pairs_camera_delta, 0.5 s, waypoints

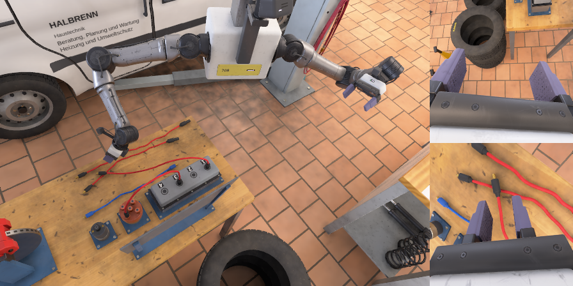R -478 61 1265, -63 55 56, 12 -64 76, 32. L 570 -173 1119, -70 70 12, -49 -60 63, 94. Camera 1263, 11 -53 -84

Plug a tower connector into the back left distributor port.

R: position x=-19 y=+11 z=-12 rotation rx=+3.1 ry=-4.6 rz=-1.1 | L: position x=+0 y=+0 z=+0 rotation rx=+0.0 ry=+0.0 rz=-0.1
